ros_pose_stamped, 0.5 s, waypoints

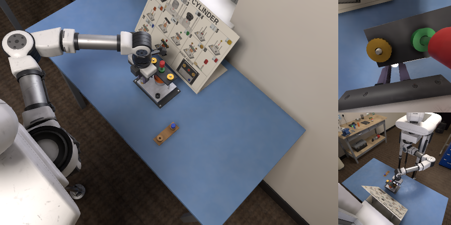R 666 129 58, 1 0 -100, -1 -100 0, 20. Base. Camera 304 -289 1021, 32 23 -92, 72 -69 8
pose: {position: {x: 0.6657, y: 0.1292, z: 0.0582}, orientation: {x: 1.000, y: -0.004, z: 0.003, w: 0.002}}
gripper: {position: 0.0203}
base: {forward: 0.0000, left: 0.0000, turn_left: 0.000}

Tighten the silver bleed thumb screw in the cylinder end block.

pose: {position: {x: 0.6660, y: 0.1289, z: 0.0586}, orientation: {x: 0.996, y: 0.087, z: 0.004, w: 0.001}}
gripper: {position: 0.0353}
base: {forward: -0.0003, left: -0.0003, turn_left: 0.000}
